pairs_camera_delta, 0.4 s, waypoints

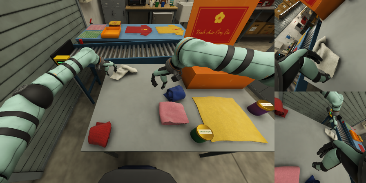R 107 -27 456, 13 71 69, -75 -38 54, 25, tips 12 21 104, 18 58 105, 3 58 105. L -184 -136 663, -1 56 83, -72 57 -40, 44, tips 13 -11 104, 18 -68 105, 4 -68 105. Base. Head 0 36. Camera 474, 0 -64 -77

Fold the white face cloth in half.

R: position x=+0 y=+0 z=+0 grip=-1 thumb thumb_x=+1 thumb_y=+0 thumb_z=-1 index index_x=+0 index_y=+0 index_z=+0 middle middle_x=+0 middle_y=+0 middle_z=+0 | L: position x=+0 y=-2 z=-4 rotation rx=-0.5 ry=-0.5 rz=-1.1 thumb thumb_x=+0 thumb_y=+0 thumb_z=+0 index index_x=+0 index_y=+0 index_z=-1 middle middle_x=+0 middle_y=+0 middle_z=+0 | base forward=+0 left=+0 turn_left=+0.0
